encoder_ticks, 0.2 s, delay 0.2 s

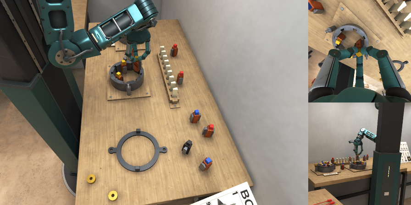R joints -34 -16 127 41 -101 112, 202 172 149, -4 -1 -100, 42 -91 -1, 9, tips 0 -14 151, 9 5 150, -12 7 151. Torso joints 844. Base. Camera 316 -465 665, -3 62 -78, 99 11 5
1660,1860,3489,2519,897,3319,9,0,-14,151,9,5,150,-12,7,151,844,0,0,2048

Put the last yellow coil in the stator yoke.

1661,1853,3430,2514,946,3276,6,-1,7,139,-10,-6,137,11,-11,133,844,0,0,2048
